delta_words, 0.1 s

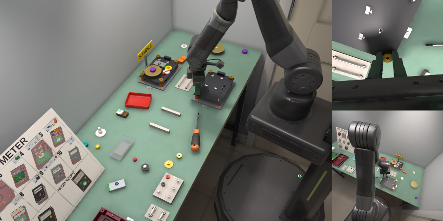R 92 891 944, 0 100 0, -2 0 -100, 17. Base. Camera 947, -4 73 68, 100 5 0

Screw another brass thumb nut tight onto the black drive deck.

R right 0 ccw 1 open 10 B500500500
